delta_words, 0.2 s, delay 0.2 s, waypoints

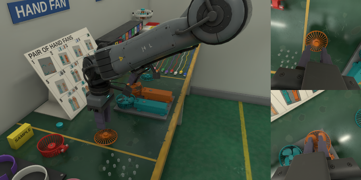R -21 444 855, -40 87 31, 63 1 78, 16. L -117 453 566, 0 100 0, 34 0 94, 30. Base. Camera 524, -1 50 87, 100 2 0

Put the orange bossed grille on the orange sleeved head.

R left 2 down 15 away 1 tipnear 3 tipright 8 close 9 L right 1 down 30 away 1 B500500500
